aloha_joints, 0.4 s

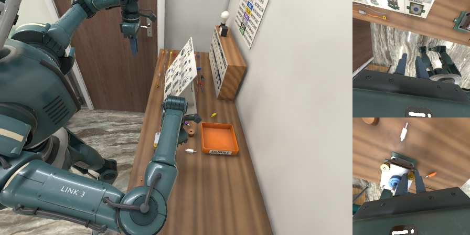R joints 78 28 -83 98 -100 93 51, 455 -87 121, 0 0 -100, 31 -95 0, 19. L joints 121 69 -94 117 -69 106 35, 359 299 324, 1 -1 -100, -27 -96 0, 23. Torso joints 448. Base. Camera 344 -461 687, 20 66 -72, 97 -23 7
[2.105, 1.200, -1.639, 2.039, -1.197, 1.851, 0.614, 0.21, 1.365, 0.493, -1.449, 1.704, -1.750, 1.620, 0.882, 0.17, 0.448, 0.000, 0.000, 0.000]

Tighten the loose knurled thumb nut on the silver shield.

[2.106, 1.200, -1.639, 2.040, -1.197, 1.851, 0.614, 0.21, 1.321, 0.489, -1.392, 1.708, -1.785, 1.652, 1.768, 0.06, 0.448, 0.000, 0.000, 0.000]
